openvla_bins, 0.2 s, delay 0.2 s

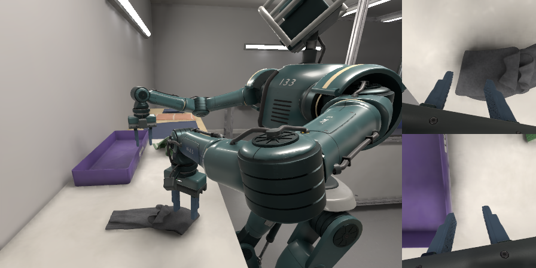R -248 39 854, 0 95 30, 94 -10 32, 42. L -44 216 554, -1 96 29, -85 -16 50, 50. Base. Camera 1276, 1 -95 -30

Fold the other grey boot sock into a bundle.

128 128 128 128 128 128 98 128 139 132 128 128 128 116 128 128 128
